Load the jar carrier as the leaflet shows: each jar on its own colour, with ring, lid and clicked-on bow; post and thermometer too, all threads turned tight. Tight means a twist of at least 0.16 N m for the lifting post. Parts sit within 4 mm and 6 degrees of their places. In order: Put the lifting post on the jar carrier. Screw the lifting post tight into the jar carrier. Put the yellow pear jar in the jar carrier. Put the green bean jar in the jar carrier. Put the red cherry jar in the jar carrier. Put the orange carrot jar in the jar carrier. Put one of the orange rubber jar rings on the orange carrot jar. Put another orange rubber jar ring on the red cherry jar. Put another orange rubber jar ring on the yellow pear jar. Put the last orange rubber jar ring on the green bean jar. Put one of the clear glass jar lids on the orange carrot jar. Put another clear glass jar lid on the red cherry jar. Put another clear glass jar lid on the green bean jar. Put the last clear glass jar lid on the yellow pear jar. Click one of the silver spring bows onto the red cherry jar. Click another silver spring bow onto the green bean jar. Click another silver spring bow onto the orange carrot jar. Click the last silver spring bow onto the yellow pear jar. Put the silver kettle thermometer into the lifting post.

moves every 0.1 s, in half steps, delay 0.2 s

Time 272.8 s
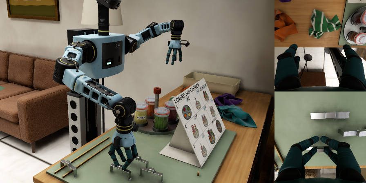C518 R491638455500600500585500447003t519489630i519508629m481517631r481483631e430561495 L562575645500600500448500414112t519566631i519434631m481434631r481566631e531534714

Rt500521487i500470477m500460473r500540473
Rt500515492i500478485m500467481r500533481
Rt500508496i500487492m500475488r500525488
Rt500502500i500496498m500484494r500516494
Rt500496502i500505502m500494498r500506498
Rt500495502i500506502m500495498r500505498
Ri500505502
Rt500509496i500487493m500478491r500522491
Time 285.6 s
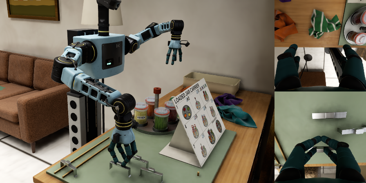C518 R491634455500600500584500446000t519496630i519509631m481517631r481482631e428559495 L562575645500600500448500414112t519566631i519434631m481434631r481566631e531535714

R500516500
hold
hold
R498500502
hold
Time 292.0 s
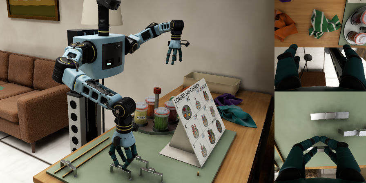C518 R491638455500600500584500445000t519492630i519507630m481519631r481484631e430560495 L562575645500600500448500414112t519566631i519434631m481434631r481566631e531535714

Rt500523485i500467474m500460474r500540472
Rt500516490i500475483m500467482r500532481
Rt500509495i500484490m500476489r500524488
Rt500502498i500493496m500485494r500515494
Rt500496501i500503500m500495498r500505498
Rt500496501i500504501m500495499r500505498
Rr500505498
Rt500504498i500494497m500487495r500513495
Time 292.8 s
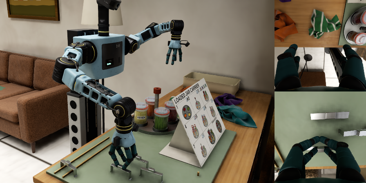C518 R491638455500600500584500445000t519492629i519505628m481518631r481485631e430560495 L562575645500600500448500414112t519566631i519434631m481434631r481566631e531535714

Rt500516491i500477486m500470485r500529484
Rt500525484i500465473m500458472r500541471
Rt500521486i500470476m500460474r500540472
Rt500515491i500478484m500468482r500532481
Rt500509496i500486491m500476489r500524488
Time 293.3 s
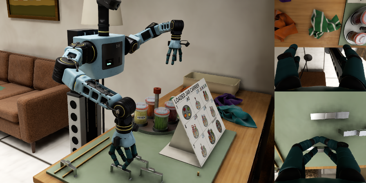C518 R491638455500600500584500445000t519493628i519504627m481517631r481485631e430560495 L562575645500600500448500414112t519566631i519434631m481434631r481566631e531535714

Rt500502499i500495497m500485494r500515494
Rt500496502i500505501m500495498r500505498
Rt500495502i500506502m500496499r500505499
hold
Rt500509495i500487493m500479491r500521490
Rt500522487i500470479m500463479r500536477
Rt500526484i500465472m500457471r500542469
Rt500518490i500475482m500463478r500536477
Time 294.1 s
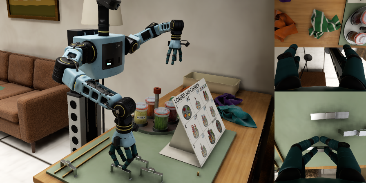C518 R491638455500600500584500445000t519493628i519504627m481518631r481486631e430560495 L562575645500600500448500414112t519566631i519434631m481434631r481566631e531535714

Rt500511494i500483489m500471485r500528485
Rt500505498i500491495m500480492r500519491
Rt500499501i500500501m500490496r500510496
Rt500495503i500506503m500496499r500504499
Rm500495499
Rt500497501
Rt500510495i500486492m500478491r500521490
Rt500522487i500470479m500463479r500536478
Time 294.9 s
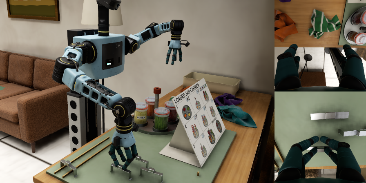C518 R491638455500600500584500445003t519489630i519508629m481519631r481484631e430560495 L562575645500600500448500414112t519566631i519434631m481434631r481566631e531535714

Rt500526483i500465472m500457470r500542469
Rt500518489i500475481m500464478r500536477
Rt500512494i500483489m500472485r500528484
Rt500505497i500492495m500480491r500520491
Rt500499501i500501500m500490496r500511496
Rt500495503i500506503m500496499r500505499
Rt500496502
Rr500505498
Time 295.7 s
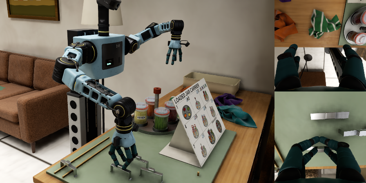C518 R491638455500600500584500445000t519492628i519505627m481518631r481485631e430560495 L562575645500600500448500414112t519566631i519434631m481434631r481566631e531535714

Rt500511494i500485491m500477490r500523489
R498490500t500523486i500469477m500462477r500537476
R498476500t500525483i500466472m500457470r500542469
R498468500t500519488i500473479m500461475r500538474
R496466501t500513493i500481487m500469483r500530482
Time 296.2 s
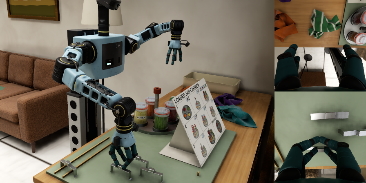C518 R491638455500600500584500445000t519493627i519504626m481518631r481486631e430560495 L562575645500600500448500414112t519566631i519434631m481434631r481566631e531535714

R498480500t500507497i500489494m500477490r500522489
R498498500t500501500i500498499m500487495r500513495
R498510502t500495503i500507503m500496499r500504499
R498510502
Rt500497501i500503502m500493498r500507498
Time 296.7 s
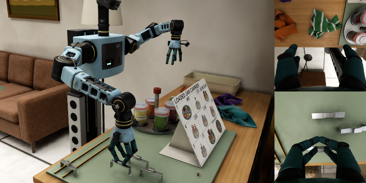C518 R491633455500600500584500445000t519492628i519505626m481518631r481485631e428559495 L562575645500600500448500414112t519566631i519434631m481434631r481566631e531535714

Rt500512494i500483491m500475489r500524488
Rt500523485i500468477m500461476r500538475
Rt500524484i500467473m500457471r500542469
Rt500518488i500474479m500461475r500538474
Rt500512493i500482487m500469483r500531482
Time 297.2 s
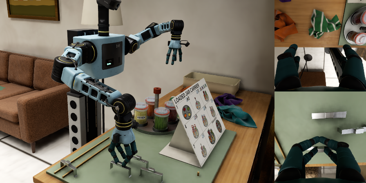C518 R491634455500600500584500445000t519493627i519503626m481517631r481486631e429559495 L562575645500600500448500414112t519566631i519434631m481434631r481566631e531535714

Rt500506497i500490494m500477490r500522489
Rt500500501i500499499m500487495r500513494
Rt500494503i500508503m500496499r500504499
hold
Rt500498500i500502501m500491497r500509497
Rt500513493i500482490m500474488r500526487
R498504502t500525485i500467476m500460475r500540474
R498510502t500523485i500468474m500457471r500542469
R498514502t500517490i500476482m500463477r500537476
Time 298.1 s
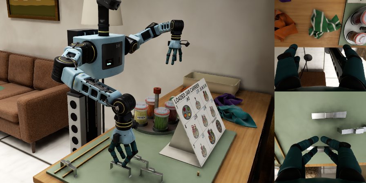C518 R491634455500600500584500445000t519491628i519506627m481518631r481485631e429559495 L562575645500600500448500414112t519566631i519434631m481434631r481566631e531535714

R498514500t500511494i500484489m500471484r500529483
R498510500t500505498i500493496m500479491r500521490
Rt500498501i500502501m500489496r500511496
Rt500494503i500508504m500496499r500504499
Ri500507503r500505498
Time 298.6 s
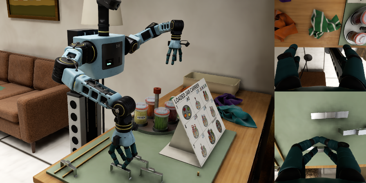C518 R491637455500600500584500445000t519493627i519504625m481518631r481486631e429560495 L562575645500600500448500414112t519566631i519434631m481434631r481566631e531535714

Rt500501500i500499500m500489497r500511496
Rt500515492i500479487m500472486r500528485
Rt500526484i500466474m500459473r500540472
Rt500522485i500470475m500458472r500541471
Rt500509494i500485489m500471484r500528483
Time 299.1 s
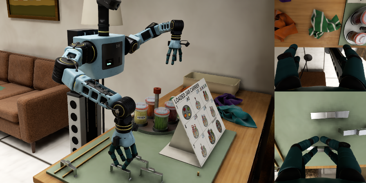C518 R491637455500600500584500445002t519490629i519508628m481518631r481485631e429560495 L562575645500600500448500414112t519566631i519434631m481434631r481566631e531535714

Rt500488502i500511502m500493496r500505496
Rt500476504i500527505m500507500r500490500
Ri500528506m500508500r500489500
Rt500487502i500519504m500509501r500489501
Rt500497501i500507502m500505501r500494501
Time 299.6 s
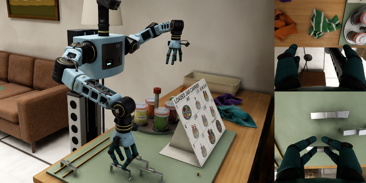C518 R491637455500600500584500445022t519478630i519517628m481520630r481481630e429560495 L562575645500600500448500414112t519566631i519434631m481434631r481566631e531535714

Ri500501501m500501501r500499501
Rt500502500i500499500r500501500
Rt500502500i500498500m500499500
Rt500502500
hold
Rt500501500i500499500
Rt500501500i500499500
Rt500501500i500499500
hold
Rt500501500i500499500
